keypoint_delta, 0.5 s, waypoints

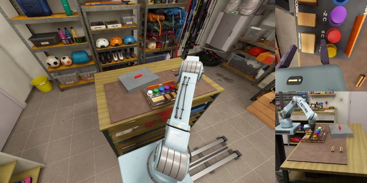R 339 573 648, -36 89 -28, -61 0 79, 72. Base. Camera 671, 0 71 70, 100 0 0

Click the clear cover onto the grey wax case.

R414485536593507527531510439 B500500500
